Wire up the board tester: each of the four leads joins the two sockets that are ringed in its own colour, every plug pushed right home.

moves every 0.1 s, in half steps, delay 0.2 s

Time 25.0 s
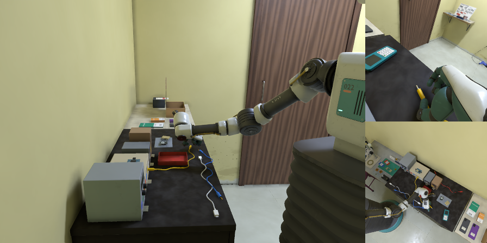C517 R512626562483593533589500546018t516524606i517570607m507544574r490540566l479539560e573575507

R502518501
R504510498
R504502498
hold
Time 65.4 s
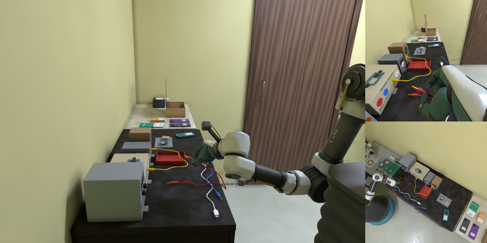C517 R507599454437576515514492599000t519535607i519555608m507545563r489543556l478542551e607600424

R428568459491478461500
R424564461494482468500
R425556467495486479500
R431538476497492490500
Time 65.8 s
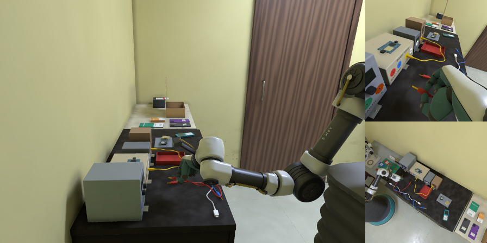C517 R494614446459591501497498600000t519535607i519555608m507545563r489543556l478542551e593596419

R442520487500496497500
R458504496
R473496500
R489492502t500506497i501494496
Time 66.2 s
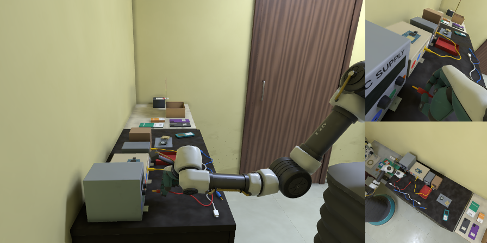C517 R482622442466594498492500600000t519535607i519555608m507545563r489543556l478542551e580590415

Rt500504499i501496498
Rt500503499i501497498m500500501r500500501l501500501
R503496500m500500502r500499501
Rr500499502l501499502
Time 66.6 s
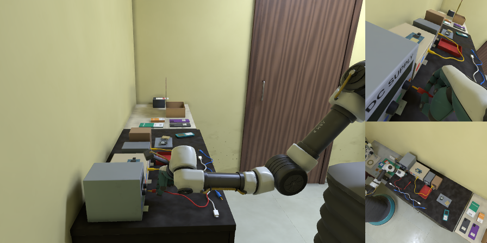C517 R478621442466594497492500600000t519535607i519555608m507545563r489543556l478542551e576587415

Rm500500502
hold
R503496500
hold
hold
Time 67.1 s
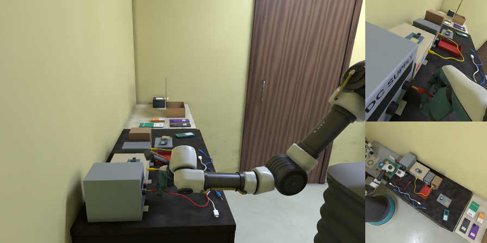C517 R478621442466594498492500600000t519535607i519555608m507545565r490542558l479541553e576587415

hold
R494498501499500494500
R488500503500500490500
R488498503502500491500
R493498500
R497496498
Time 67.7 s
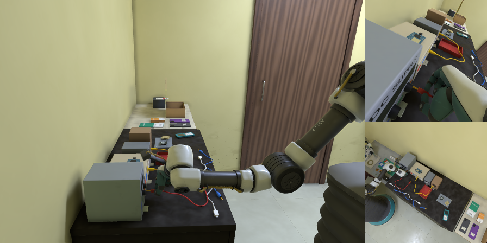C517 R476622443470595497492500600000t519535607i519555608m507545565r490542558l479541553e574585415

R495496496
R494496498
R494496498
hold
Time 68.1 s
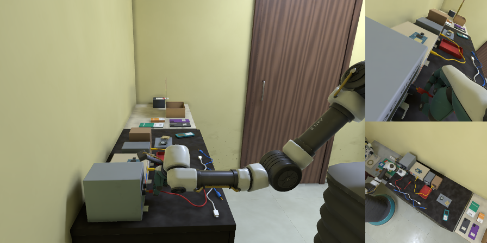C517 R475622443471596498492500600000t519535607i519555608m507545565r490542558l479541553e572584415

hold
hold
Rt500504498i500496497m500500501
R501496498t501507497i501493496
R500496497499500502500t501509496i501491495m500500499r500501499l500501499
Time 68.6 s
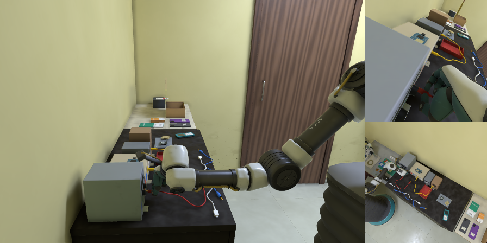C517 R474622443471596498492500600000t518535607i519555608m507545566r490542558l479541553e571583415

R498496499i502491495m500500498r500501498
R496496499499500504500m500500497l500501499
R492496497500500507500t501509495l500500499
R490496497500502510500t502510495i502490494r500500499l500500499
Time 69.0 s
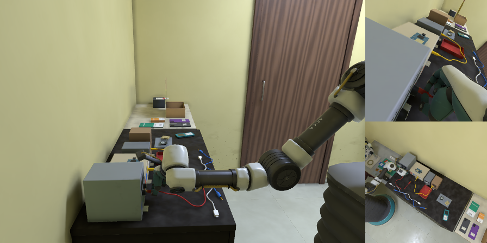C517 R474622443470595497492500600000t518535607i519555608m507545565r490543557l478541552e571583415

R488496496500502510500t502512494i501488492
R488494496498500509500t502514493i499485489
R488492493498500509500t504516491i497483486
R488494496500500510500t505517490i501482485
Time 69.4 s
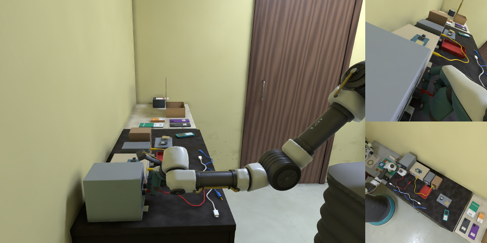C517 R472622443466594498493500600000t517535606i525555610m507545563r490543556l478542551e571583415

R488494496501502508500t505519489i503482485
R488494496500502510500i504482486
R485494497498500509500
R484494498498500509500
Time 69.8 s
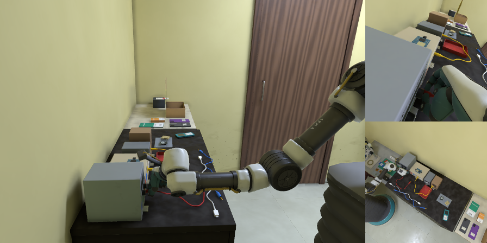C517 R470622442460592498494500600000t517536606i519555608m507545563r490543556l478542551e571583415

R485494497500500507500
R487494498
hold
hold
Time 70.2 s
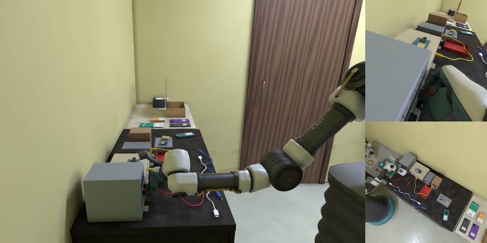C517 R469622442456590497494500600000t516536606i519555608m507545563r490543556l478542551e571583415

R493494500500502503500t503510496i502490494
R498494499t501500500i500499500
R501494498t500498500i500502500
R506496499t500496500i500504500
Rt500493498i499512499m500499503r500499502l500499501
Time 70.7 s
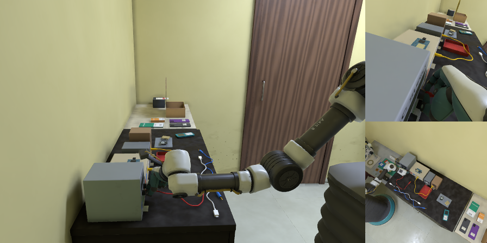C517 R469622442454589498495500600000t516535606i519555609m507545563r490543556l478542551e572584415

R511494498t500491500m500500506r500499504l501497503
R517478500t501496501i499506500m500499507l501498505
R531462505t501500501m500500506r500499506l501499503
R549448521500502500500i500499500m500500505r500499505l501500502
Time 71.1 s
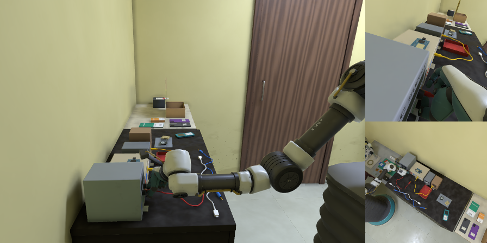C517 R469621442455589498495500600013t516527606i518566608m507544567r490542559l478539553e573585415

R569446538500504500500r500499505l500500502
R581460562500506503500r500500502l500500502
R587480581500506503500r500500501
R581506592500506503500m500500501r500500501l501500502
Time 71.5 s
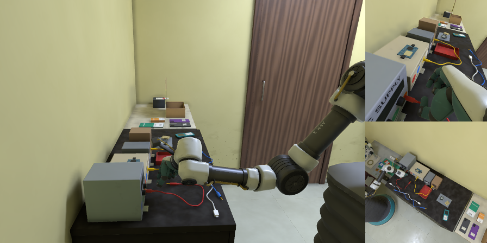C517 R480612447454589498497500600012t517528606i517566608m507544573r490540565l478539557e579589419

R566526586500506503500
R546542566500506503500
R528548546l500500501
R512542524
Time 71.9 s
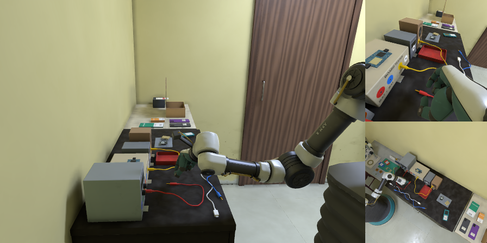C517 R493614463452588500500500600011t517528606i518566608m507544574r490540566l479539559e593594435

R503530510
R499516502
hold
hold
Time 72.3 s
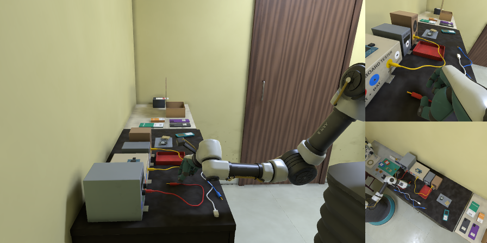C517 R496622470452588501502500600011t517528606i518566608m507544574r490540566l479539560e599594441

hold
R494502498
R487508498
R481518499
R481526499
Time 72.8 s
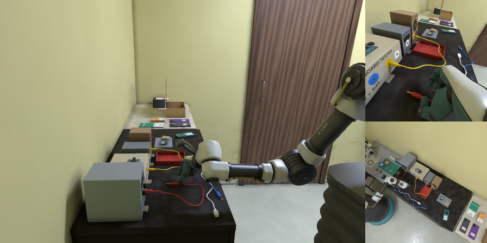C517 R496624470452588501502500600011t517528606i518566608m507544574r490540566l479539560e598594440

R486530499
R491526498
R498518499
R501512498
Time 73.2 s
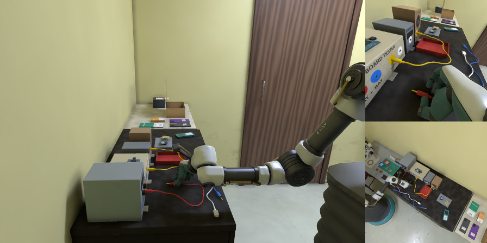C517 R493628470452588501502500600011t517528606i518566608m507544574r490540566l479539560e595594438

hold
hold
Rt500505500i500495500
hold
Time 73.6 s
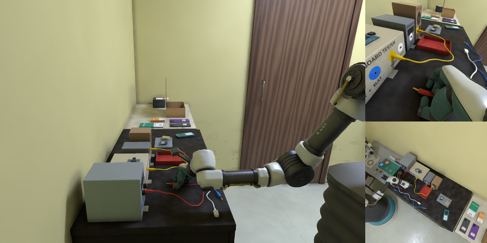C517 R492632470452587501502500600011t517528606i518566608m507544574r490540566l479539560e595594437

Ri500495500
Ri501495500
Ri501495500
Rt500502500i501495500
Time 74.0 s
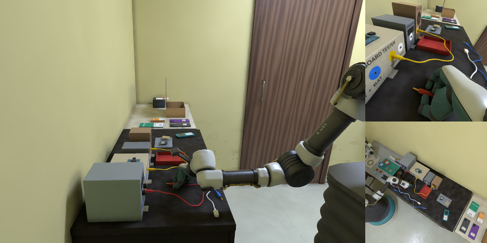C517 R492632470452587501502500600005t517532606i518562608m507544574r490540566l479539560e595594437

Rt500503500i500495500
Rt500499500i499500500
R501500498t500501499i500498498m500500499r500500499l500500499
Rt501504497i501496497m500500497r500500497l501500498
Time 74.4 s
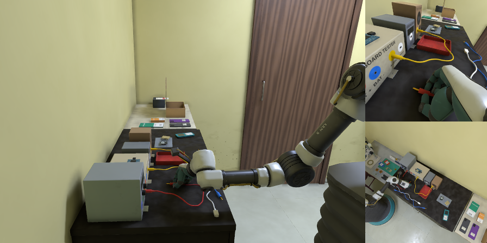C517 R492632470452587501502500600001t518534606i519556608m507544574r490540566l479539560e595594437

Rt500506497i501494497l501501497
Rm500500497r500500497
Rt500506498i501494498m500500497r500500497l501500497
Rm500500497r500500497l500500498
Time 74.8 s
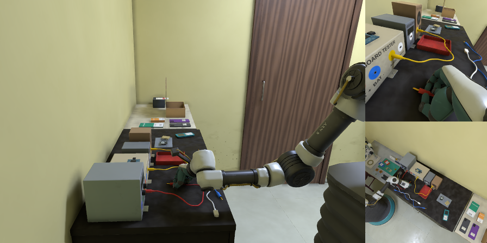C517 R492632470452588501502500600000t518535605i519555607m507544572r490540565l479539558e595594437

R501500498m500500497r500500497l500500498
Ri501494497m500500497r500500497l500500498
hold
Rm500500497r500501497l500501498
R501494498
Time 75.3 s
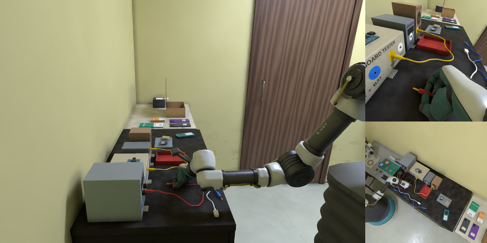C517 R492632470452587501502500600000t518535606i519555607m507544566r490540559l479539553e595594437

R501486498500502500500
R500468497502502501500t500505498i501495498m500501498r500501499l500501499
R496446495503502502500t500503499i500497499
R490432483504498498500t500502499i500498499m500501500r499501500l500501500
R480432463504496491500m500500502r499501501l501500501
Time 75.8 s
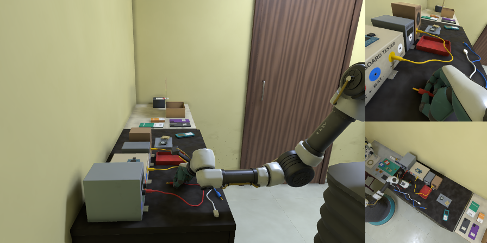C517 R492631470452588501503500600000t518535606i519555607m507544564r490541557l478541552e595594437

R466454452502492487500
R450488450499490487500t501503499i501496499m500499502r500500501l501499501
R444514458498490489500
R445518470498494493500
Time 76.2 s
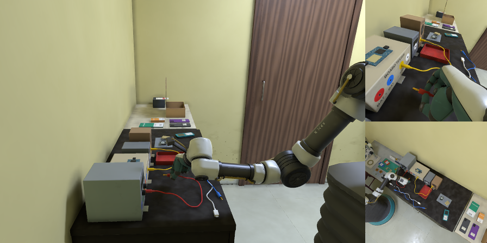C517 R489619466454589503501498600000t517535606i519555608m507545564r490542557l478541552e588592433

R459510482497496498500t500505498i500496497
R474504488t500504498i500497498
R488500493
hold
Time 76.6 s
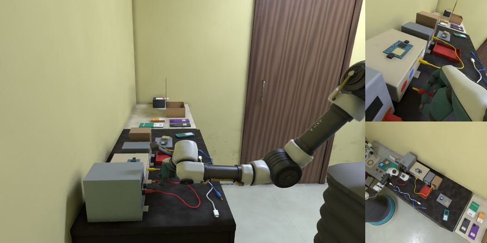C517 R477622458461592499495499600000t518535606i519554608m507544566r490542558l479541553e578588426

Rl500500501
R501494498
hold
hold
hold
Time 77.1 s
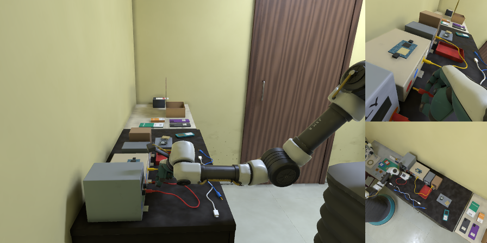C517 R475623458460592498495500600000t518535606i519555608m507544566r490542558l478541553e576587425

R500496497
R497494498500502503500
R494494498
R494496498
R494496498
R496496499
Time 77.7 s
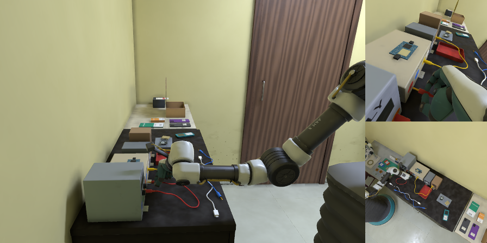C517 R474622458459591498496500600000t518535606i519555608m507544566r490542558l478541553e575586425

R496494499
R496496499
R497494498
R500496497
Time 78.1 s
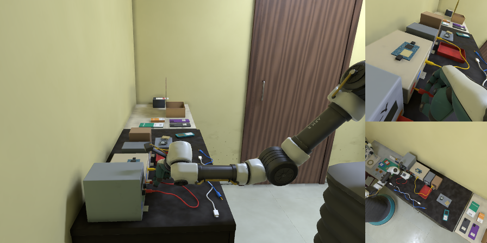C517 R473622458459591498496500600000t518535606i519555608m507544566r490542558l478541553e574585425

hold
hold
Rt500506498i501494497
Rt501509496i502492495l500500499
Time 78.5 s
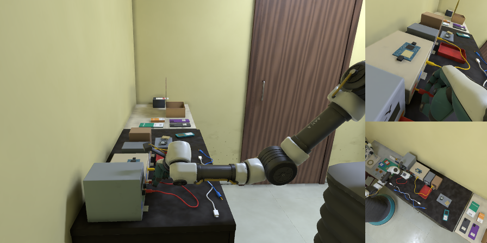C517 R472622457459591498496500600000t517535606i519555608m507544566r490542558l478541553e573585424

R501496498i502491495m500501498r500501499l500501499
R498496499t501509495i502490494r500501498l500501498
R494496498500500503500
R491494496499502504500t501510495m500500499
R489494494499502504500t502512494i500487492
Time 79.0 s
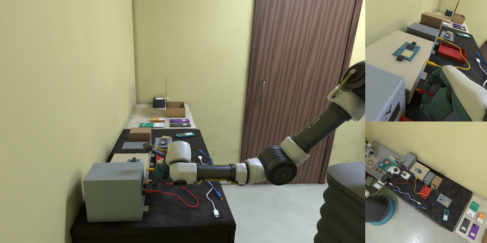C517 R472622458459591498496500600000t517535606i520555609m507545564r490543557l478541552e573584424

R488492493499502504500t503514493i500486490
R489494494501500506500t504516492i501484489
R488494496501500506500t505517490i503483488
R490496497501500506500t505519488i504482486
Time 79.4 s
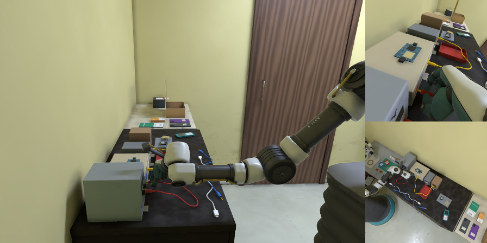C517 R470622457457590499497500600000t516536606i519554609m507545563r490543556l478542551e572583424

R485494497499502504500
R482494497499502504500r500500499
R480494497499502504500t505519489
R480494497501500506500
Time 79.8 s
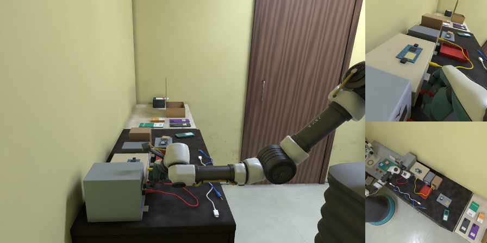C517 R469622457455589499497500600000t515536606i519555609m507545563r490543556l478542551e571583423

R484496498499500504500
R487496498499500504500
hold
hold
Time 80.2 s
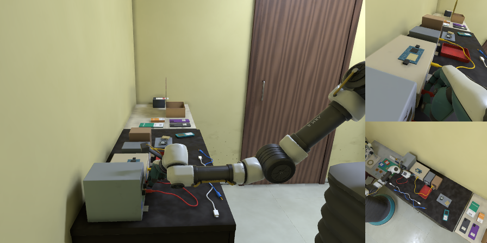C517 R467622457453588499498500600000t515536606i519555609m507545563r490543556l478542551e570582423

R493496500t505514493i503485490
R498496499t502505498i501495497
R503496500t500499500i500501500
R504496498t500497500i500503500
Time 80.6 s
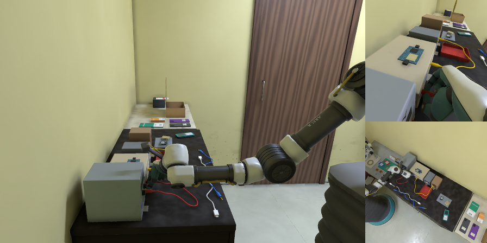C517 R467622457452588499499500600000t515536606i519555609m507545563r490543556l478542551e571582423

R507496498t499495500i499505500
R508494499t500488501i498515499m500499505r500500503l501498502
R518480503t501490501i498511499m500498507r500499504l501498505
R531464513t502497500i499506499m499499507r500498507l500499504
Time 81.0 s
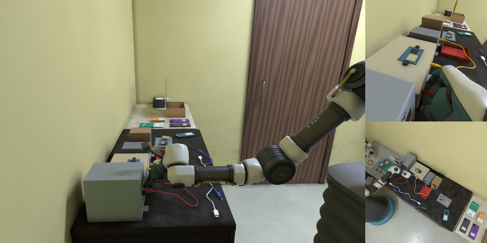C517 R467622457452587499498500600003t515533606i518558609m507545563r490543556l478542551e572583423

R549454531500506500500t502501500m499500506r500499504l500499502
R564452555500512500500r500501503l500500502
R575456577500516500500r500500502
R580462594500518500500m500500501r500500502
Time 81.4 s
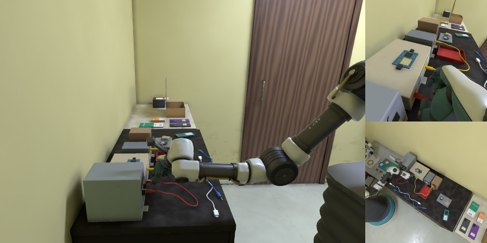C517 R471618459452587499499500600016t516525606i517568608m506543571r490541562l478540555e576586427

R580472604500520500500l501500502
R579478605500522500500r500499501
R576486606501522498500r500499501
R575490607501522498500r500499501l500500501
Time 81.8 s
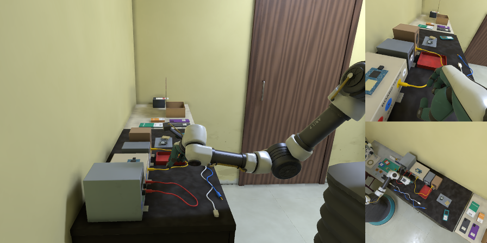C517 R488610477451587505511500599015t517526606i517568608m506543574r490541564l478540557e586588443

R574496609500522500500
R573500611500524500500
R571506612500524500500
R568510610501522498500
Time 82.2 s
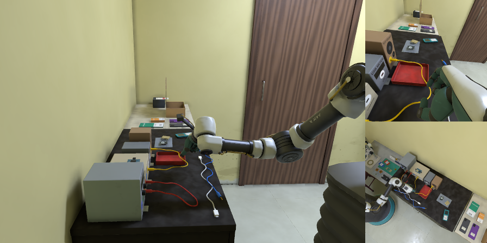C517 R502609499453587512526500597015t517526606i517568608m506543574r490540566l479539559e598583463

R567516611501522498500
R565520610500524500500
R562526605500524500500
R556530596500522500500
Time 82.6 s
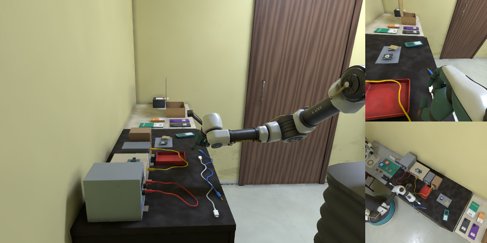C517 R514611519455587519539500592015t517526606i517568608m506543574r490540566l479539559e608570480

R545534578501518498500
R530534560501516498500
R517532537
R506526519500504500500
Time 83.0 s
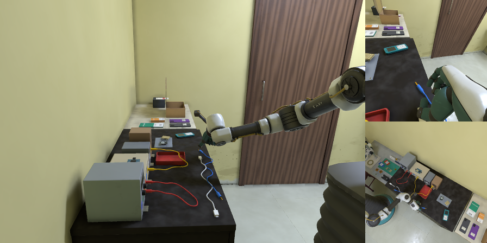C517 R526617540458587525552500585015t517526606i517568608m506543574r490540566l479539559e610564485

R502514504
hold
hold
hold
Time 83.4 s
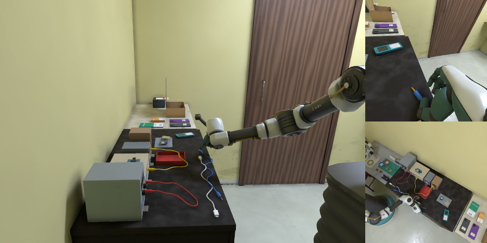C517 R529624547460588527557500582015t517526606i517568608m506543574r490540566l479539559e608568482

R501496498
R499498502
R492504504
R488514506
R482522507
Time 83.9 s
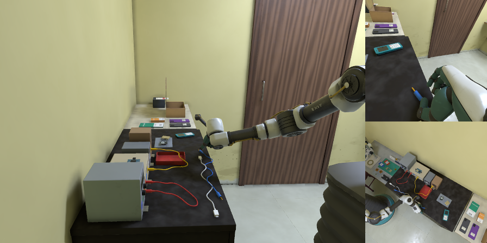C517 R529624548460588527557500582015t517526606i517568608m506543574r490540566l479539559e608568482

R484528508
R489528504
R497522500
R500514497
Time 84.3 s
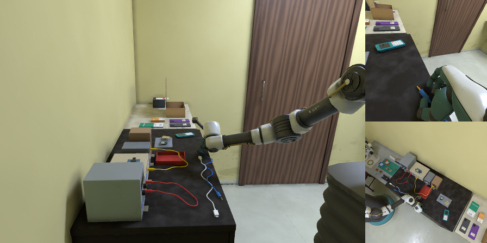C517 R526629550460588527557500582015t517526606i517568608m506543574r490540566l479539559e601572476

hold
R502500497
hold
hold
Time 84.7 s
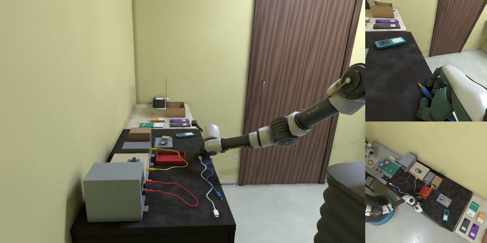C517 R525632550460588527557500582015t517526606i517568608m506543574r490540566l479539559e598574473

Rt500505500i500495500
hold
hold
Ri501495500
hold
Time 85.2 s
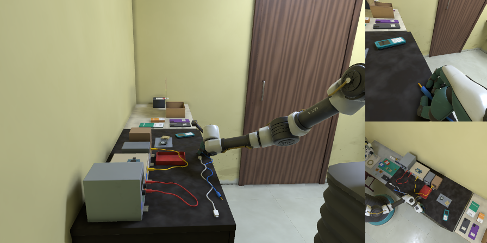C517 R525632550460588527557500582010t518529606i517565607m506543574r490540566l479539559e598574473

Rt500502500i501495500
Rt500503500i500496500
Ri500496500
Rt499503500i500495500
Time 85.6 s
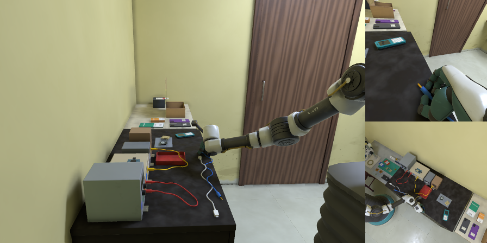C517 R525632550460588527557500582005t518532606i519560608m506543574r490540566l479539559e598574473

Rt499500500i500499500
Rt500502498i501497498m500500498r500500498l500500499
Rt501505497i501495496m500500497r500500497l501500497
Ri501495497m500500497r500500497
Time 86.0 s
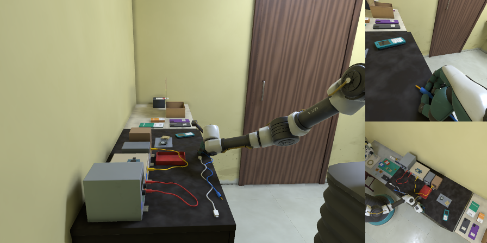C517 R525632550460588528557500582002t518533606i518557608m506543574r490540566l479539559e598574473

Rt500503499i500496499m500500497r500500497l501501498
R501498498t500501501i500498501m500500497r500500497l500500498
Ri500498500m500500497r500500497l500500498
Rt500502500i500497499m500500497l500500498
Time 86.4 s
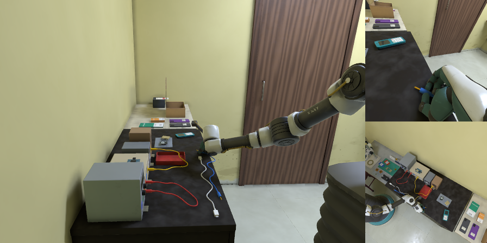C517 R525632550460588527557500582000t518535605i519556607m506543570r490540562l479540556e598574473

Rt500503498i501497498m500500497r500501498l500501498
Rt500504498i501496498m500500497r500501498l500501498
Rt500505498m500501498l500501498
Ri500495498m500501498r499501498
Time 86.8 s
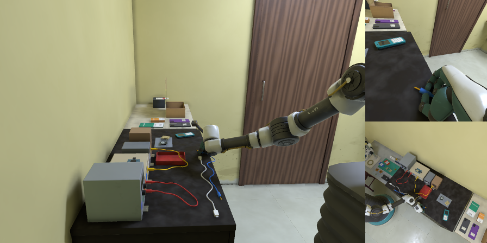C517 R525632550460588528557500582000t518535605i519556607m506543566r490540559l479540553e597574473

Rl500501499
R501488498501502498500t500506498i501494497m500501499r500501499
R501474498502502497500r500501499
R498450493506502495500t501505498i501495498
